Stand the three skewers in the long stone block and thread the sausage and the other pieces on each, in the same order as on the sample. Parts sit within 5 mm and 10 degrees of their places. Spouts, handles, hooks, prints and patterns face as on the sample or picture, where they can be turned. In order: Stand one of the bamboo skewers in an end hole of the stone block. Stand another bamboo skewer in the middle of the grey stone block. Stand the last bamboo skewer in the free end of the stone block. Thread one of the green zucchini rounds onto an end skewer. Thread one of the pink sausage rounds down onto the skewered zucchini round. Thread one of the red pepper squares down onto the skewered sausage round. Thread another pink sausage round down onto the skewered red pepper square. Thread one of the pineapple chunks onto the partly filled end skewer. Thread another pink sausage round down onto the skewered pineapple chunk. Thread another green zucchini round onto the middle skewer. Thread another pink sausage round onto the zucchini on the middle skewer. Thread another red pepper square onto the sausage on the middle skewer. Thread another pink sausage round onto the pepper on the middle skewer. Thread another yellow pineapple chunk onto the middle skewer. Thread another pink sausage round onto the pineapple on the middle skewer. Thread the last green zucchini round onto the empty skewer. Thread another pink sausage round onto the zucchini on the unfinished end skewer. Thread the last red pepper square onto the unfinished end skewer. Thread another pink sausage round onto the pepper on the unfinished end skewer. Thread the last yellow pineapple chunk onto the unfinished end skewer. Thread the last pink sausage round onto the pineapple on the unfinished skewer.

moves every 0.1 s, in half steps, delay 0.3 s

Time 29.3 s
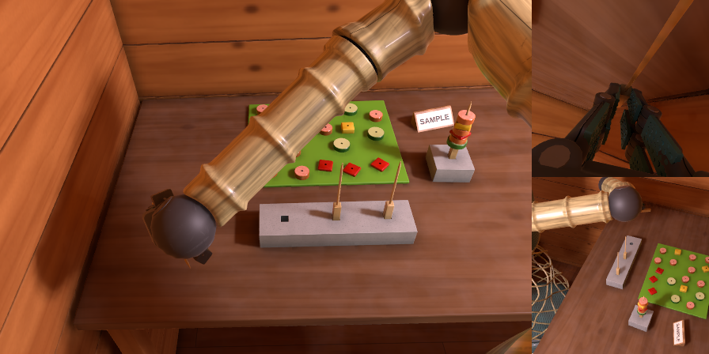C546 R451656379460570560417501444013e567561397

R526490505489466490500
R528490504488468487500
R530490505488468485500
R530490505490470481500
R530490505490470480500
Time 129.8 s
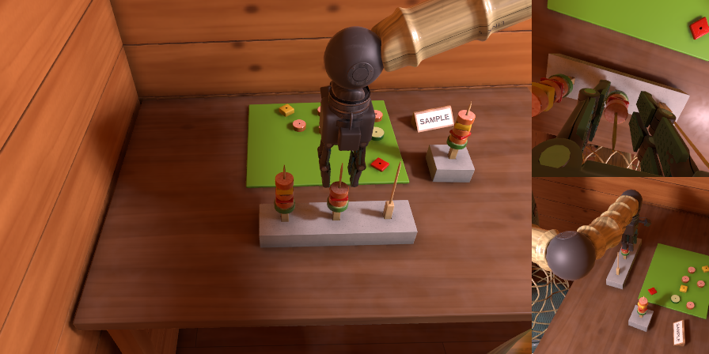C546 R530642395500600500600500501039e643543391

R473518599502478501500
R473518599502476501500
R473518599502476501500
R471518598502476501500
R471518598502476501500
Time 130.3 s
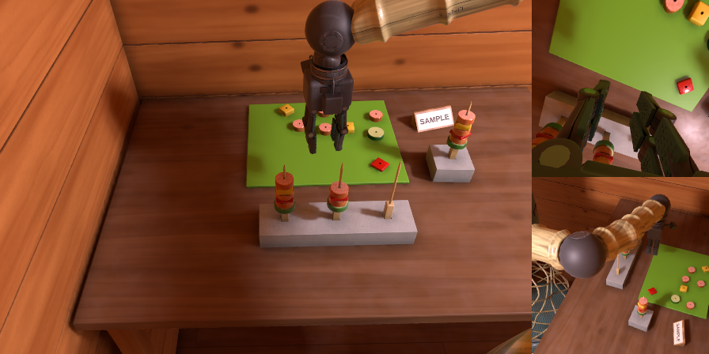C546 R524646422500600499599500517039e633550396

R471518598502476501500
R471518598504476501500
R471518598504476501500
R472520596503476499500
R470520595503478499500
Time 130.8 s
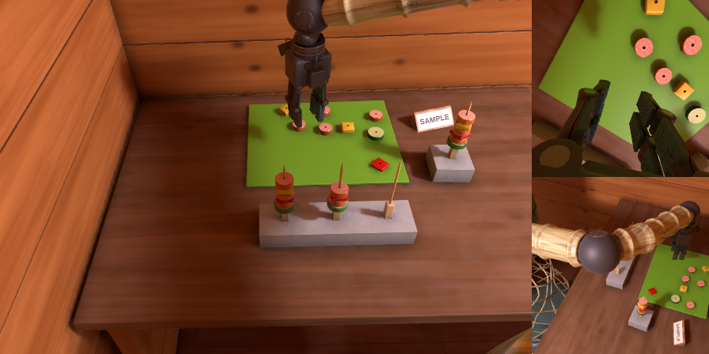C546 R517651450500600499592500539039e619559401

R473520588504482501500
R477520575504486501500
R484520551502490501500
R490518528
R494512511
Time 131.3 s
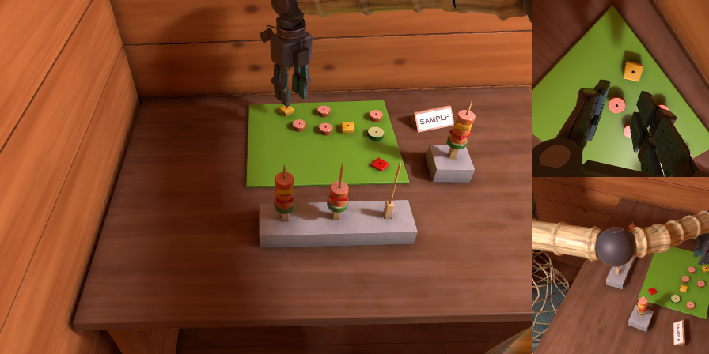C546 R510657476500600499582501557039e600571404

hold
hold
R500498500
hold
R501508498
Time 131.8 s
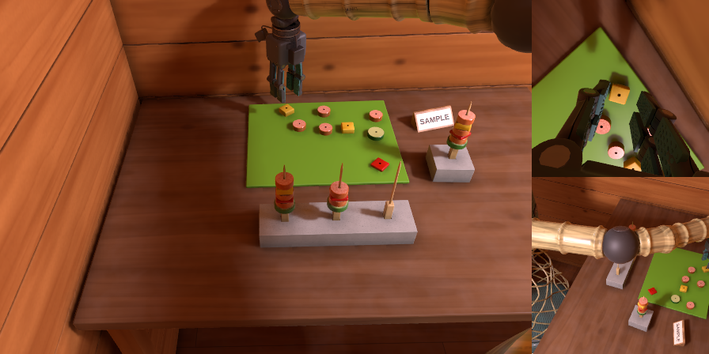C546 R508660481500600499581501559039e596574405

R500528494
R500544494
R501550496
R501544498
R500530500
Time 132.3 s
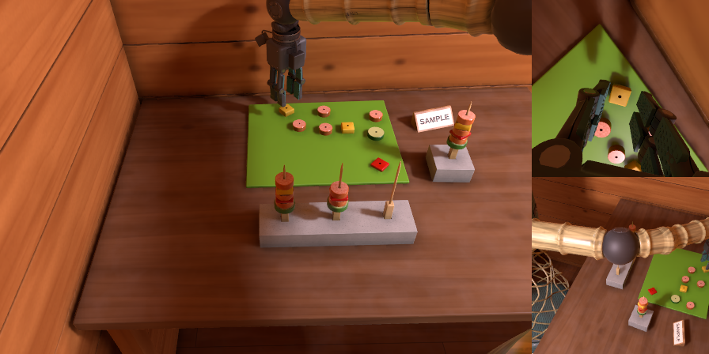C546 R508665481500600500581500559039e596577405

R498516499
hold
hold
R500498500502500501483
hold
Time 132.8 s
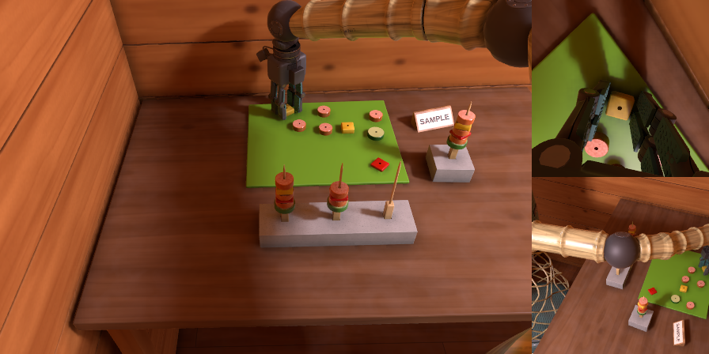C546 R508673481500600499581500559039e596581405

hold
hold
R499496497
R499478497500500500493
R503458492500500500504
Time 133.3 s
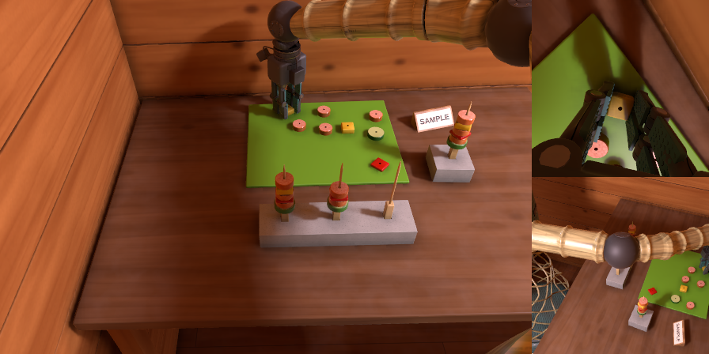C546 R509673481500600500581500559028e596581405

R508444473500504500500
R512440449498508499500
R517442430498512499500
R522448416498518499500
R522452410498520499500
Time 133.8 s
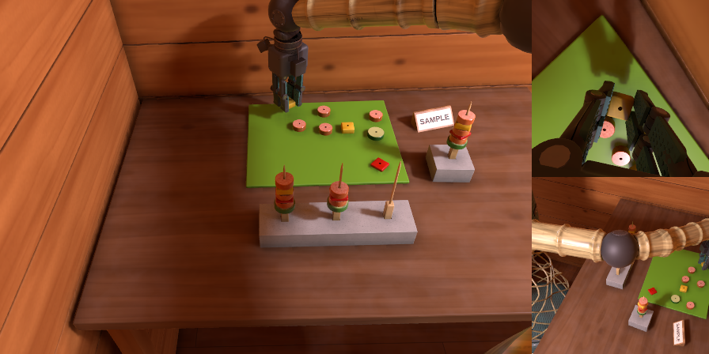C546 R510662475500600501582500557028e603572405

R522454410498520499500
R522456408498520499500
R523458406498522499500
R523458406498522499500
R523460406496520501500
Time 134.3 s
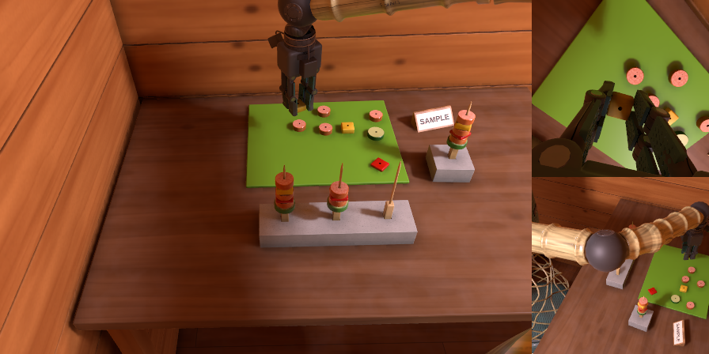C546 R516648451500600501591500541028e621558401

R522460408496520501500
R522460408498522499500
R523460406498522499500
R523462406498522499500
R523462406498520499500
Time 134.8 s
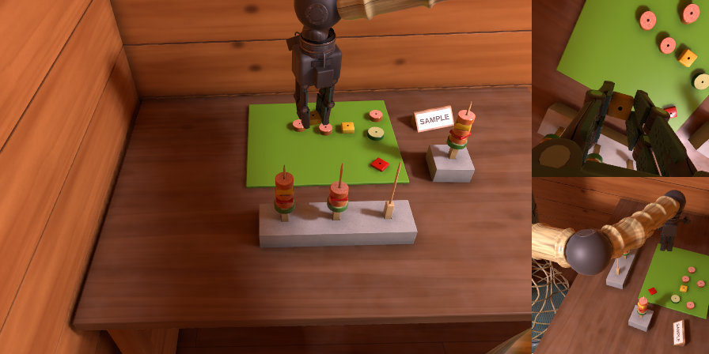C546 R522637425500600501598500522028e634547395

R522464408496520499500
R520468414496516499500
R517474423498510499500
R514486443498506499500
R509496463
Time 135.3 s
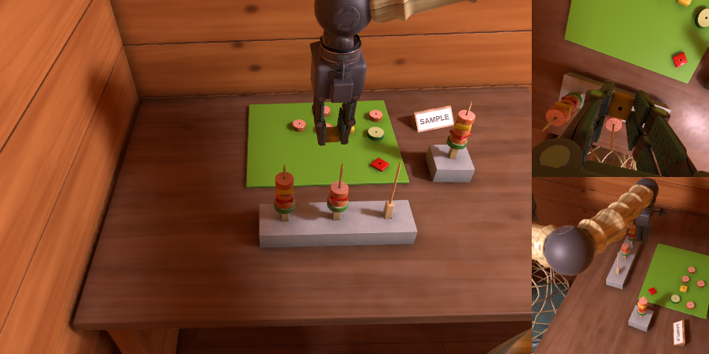C546 R528627400500600501600500503028e644537388

R504500482
R500500494
hold
hold
R498500489
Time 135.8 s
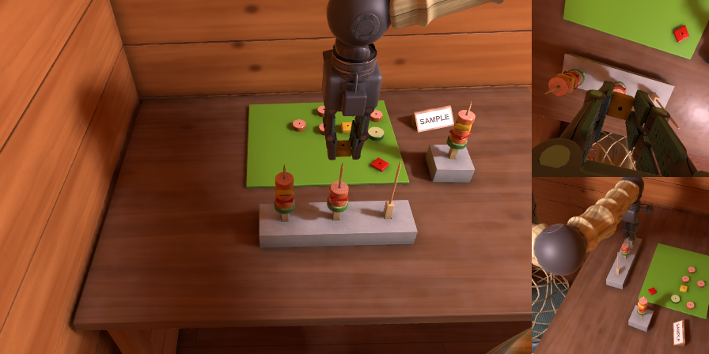C546 R531625391500600500600500501028e646535387

R499502478
R499502478
R498504482
R499508491
R499512497
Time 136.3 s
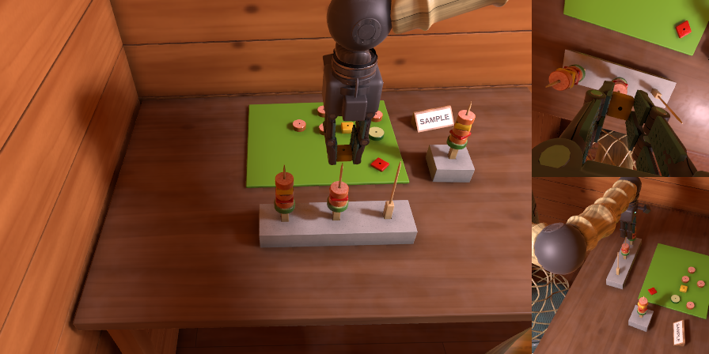C546 R531626388500600500600500501028e646535386

R500514500
R500518500
R498534499
R498550499
R500560500
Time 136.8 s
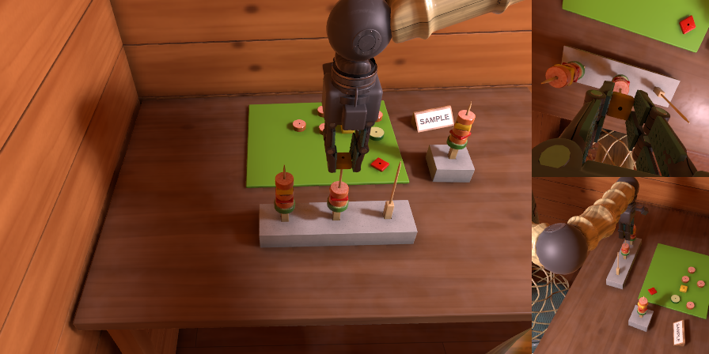C546 R530629387500600500600500501028e645536387

R502562501
R502548501
R500532500500500500510
R500516500500500500509
hold
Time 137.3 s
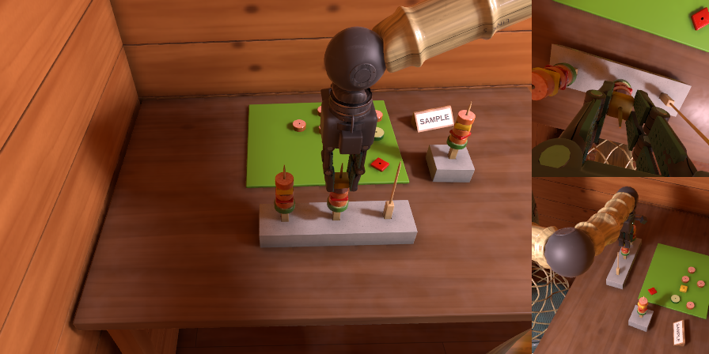C546 R530642387500600500600500501028e642541390

hold
hold
R498500499
hold
hold
hold
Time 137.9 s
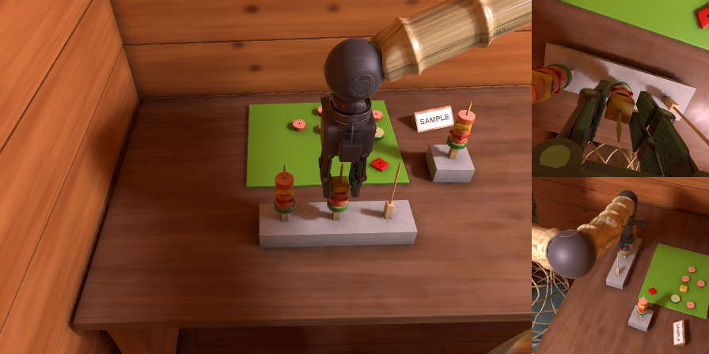C546 R531644387500600500600500501037e642542391

R499496525500500500506
R499492555
R496494577
R490502588
R484510592
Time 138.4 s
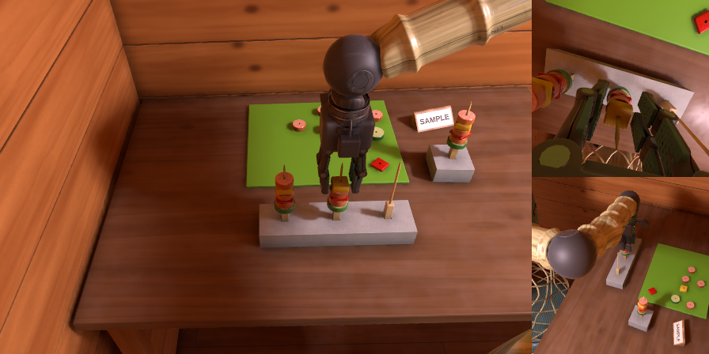C546 R530643393500600500600500501043e643542391

R481514595
R481518595
R479520594
R478520596
R476520596
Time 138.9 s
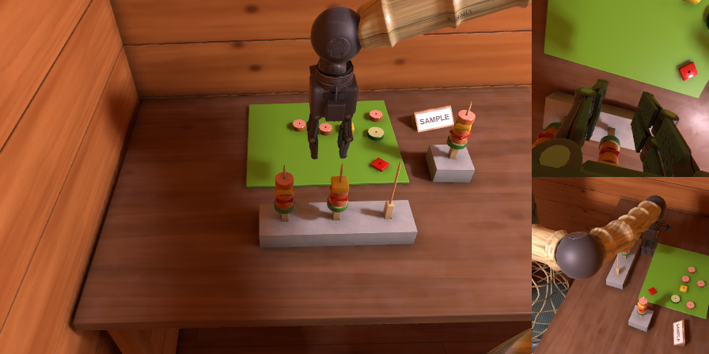C546 R526646418500600499600500501043e637547395

R477520594
R479520592
R479520594
R478522592
R478522584
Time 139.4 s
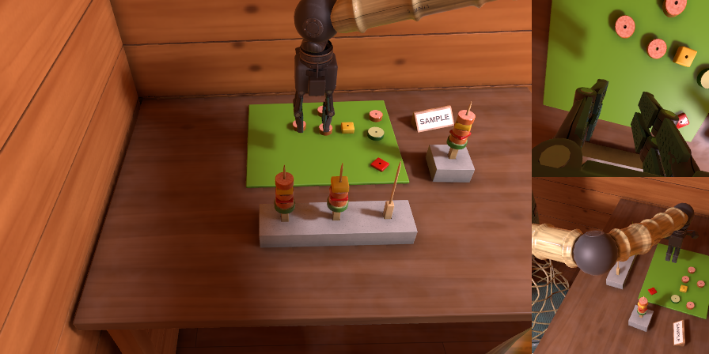C546 R521652445500600499600500501043e625555400

R483520570
R488520545
R493518525
R495512509
hold
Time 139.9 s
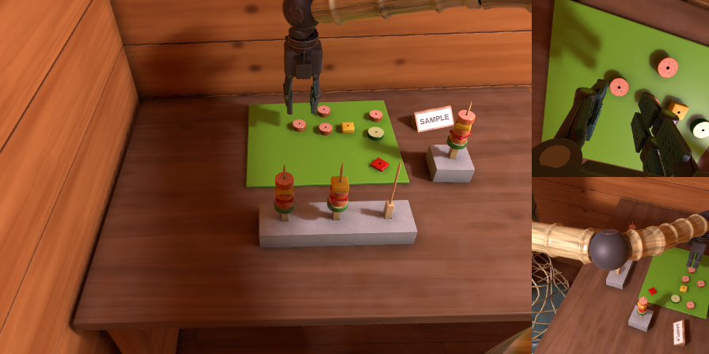C546 R517658466500600499600500501043e612564403

hold
hold
R500518500
R500538500
R500550500
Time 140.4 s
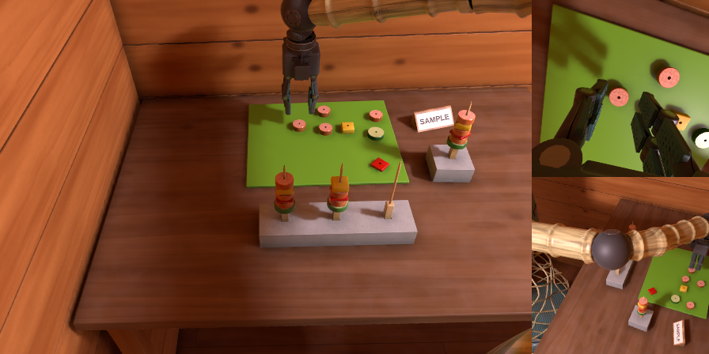C546 R516660467500600499600500501043e611565403

R500548500
R501536498
R499522497
R499510497
hold
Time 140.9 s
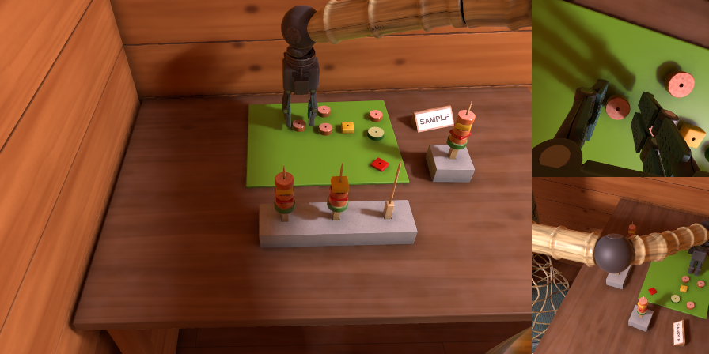C546 R516671467500600499600500501043e610571404

hold
R500498500502500501489
hold
hold
hold
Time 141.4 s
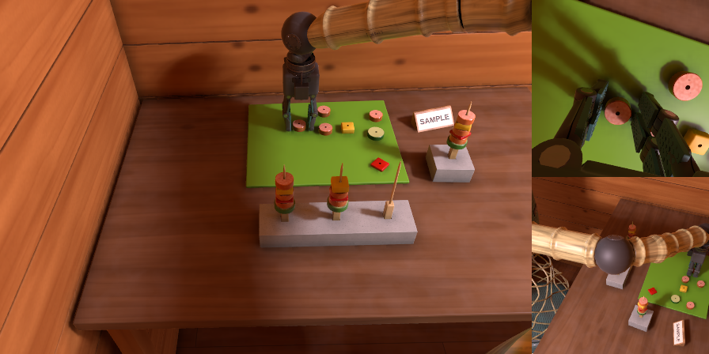C546 R516673467500600500600500501038e610572404

R498494499
R499474497
R502454490
R507438469
R512432443
R515432423
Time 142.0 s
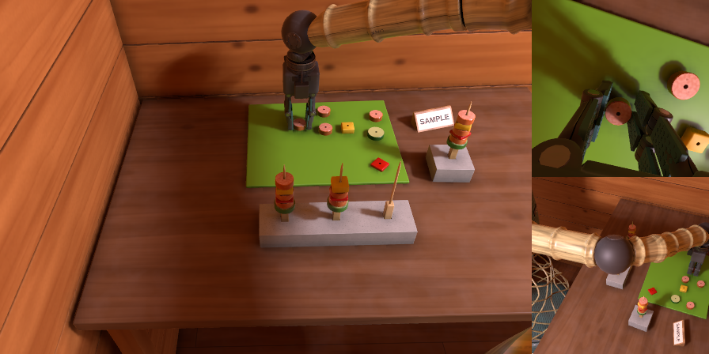C546 R516669467500600500600500501033e611569404

R517438412
R517442406
R518446404
R519446405
R518448404
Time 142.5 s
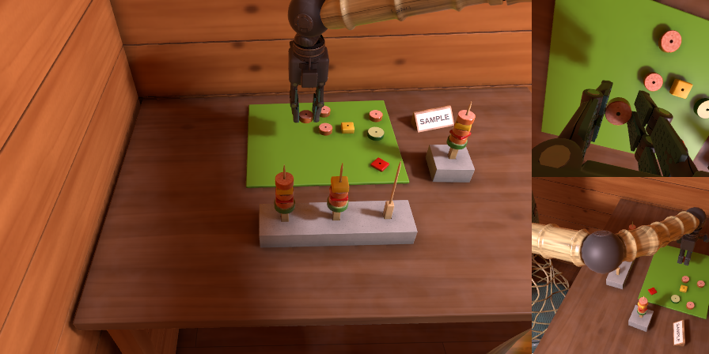C546 R520652448499600501600501501033e625554399

R518448402
R519448400
R518450402
R518452404496500499500
R518458409
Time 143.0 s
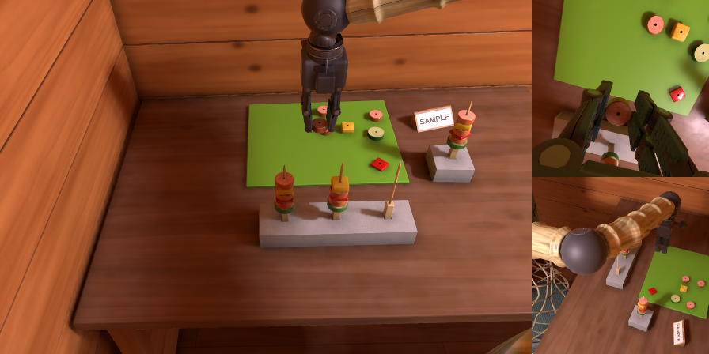C546 R525637422499600501600501501033e638543392

R515466416
R510480436
R507492458
R503498480
R500500494
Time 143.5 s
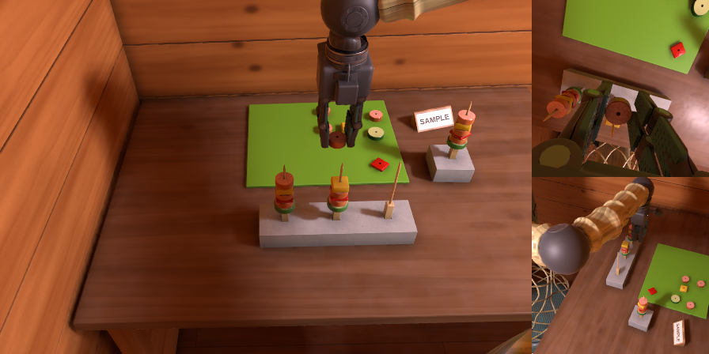C546 R530626397500600501600500501033e646535387

hold
hold
hold
R498500487
R498502476
R499502478
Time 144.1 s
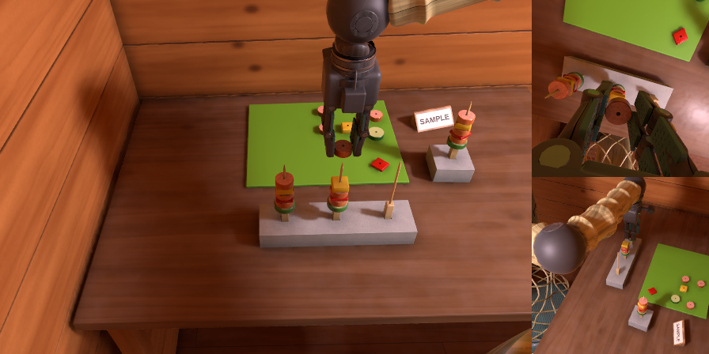C546 R531625393500600500600500501033e646535386

R499504485
R499508491
R499514496
R500520500
R500524500500500500506
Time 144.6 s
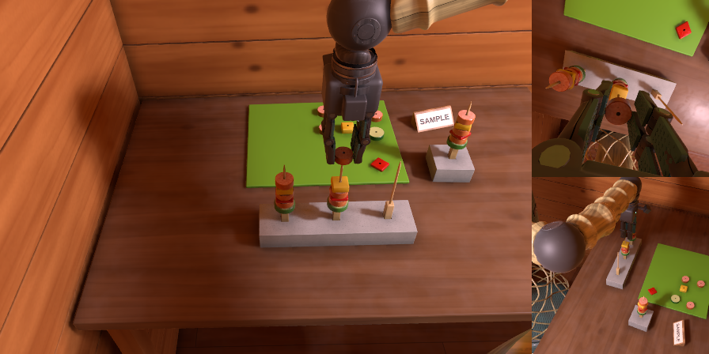C546 R530626389500600500600500501033e646534386

R500518500
hold
hold
R499494497
R499472491
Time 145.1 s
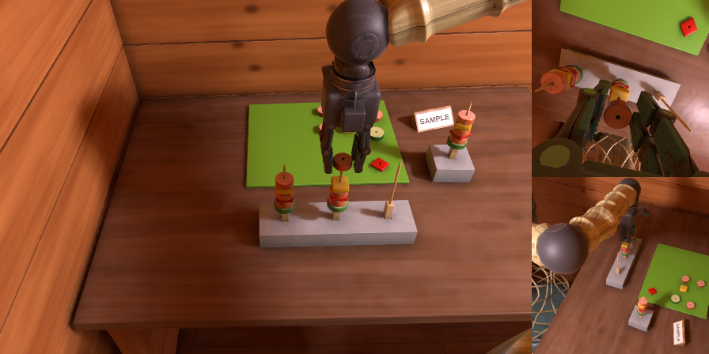C546 R530631389500600500600500501039e645536387

R499454485
R500466487
hold
hold
R499502502500500500477
